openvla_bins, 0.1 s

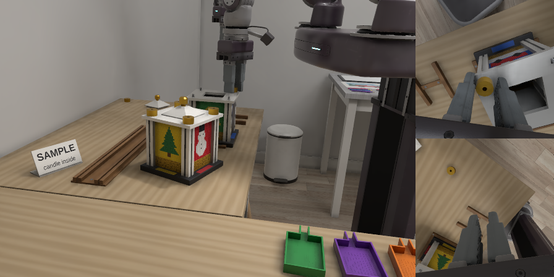R 63 -304 1217, -4 95 32, 83 -15 54, 13. L 69 -137 990, -3 95 31, -67 21 -71, 28. Base. Camera 314, 3 -95 -32

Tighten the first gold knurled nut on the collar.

128 128 128 128 128 128 35 128 128 128 129 86 114 77 128 128 128
